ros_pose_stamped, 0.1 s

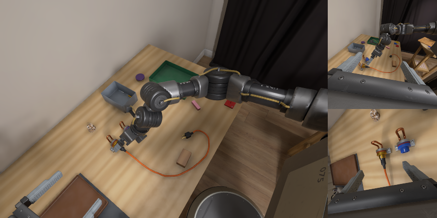R 649 49 106, 41 36 -84, 2 -92 -38, 110. L 539 253 361, 14 -93 -33, -99 -12 -8, 110. Base. Camera 325 172 788, 35 -42 -84, -81 -59 -5
right_pose: {position: {x: 0.6485, y: 0.0493, z: 0.1060}, orientation: {x: -0.958, y: 0.030, z: -0.211, w: 0.193}}
right_gripper: {position: 0.1100}
left_pose: {position: {x: 0.5391, y: 0.2534, z: 0.3614}, orientation: {x: 0.593, y: -0.558, z: 0.457, w: 0.358}}
left_gripper: {position: 0.1100}
base: {forward: 0.0000, left: 0.0000, turn_left: 0.000}

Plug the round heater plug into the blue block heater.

right_pose: {position: {x: 0.6490, y: 0.0503, z: 0.1042}, orientation: {x: -0.957, y: 0.031, z: -0.210, w: 0.199}}
left_pose: {position: {x: 0.5392, y: 0.2536, z: 0.3614}, orientation: {x: 0.593, y: -0.558, z: 0.457, w: 0.358}}
